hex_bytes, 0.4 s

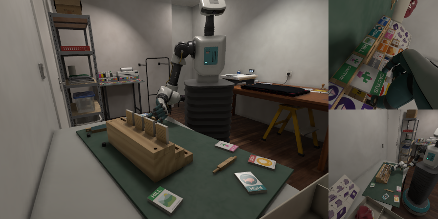R -77 284 758, -72 40 -57, 64 4 -77, 35, tips 15 12 125, 15 77 125, 6 45 63, -10 43 55, -22 42 51. Base. Camera 387, -1 29 96, 100 4 0

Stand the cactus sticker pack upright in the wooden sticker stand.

8097FC7FF7FA81580EC987F876980B7EA88E821800800800800800800800800800800800800
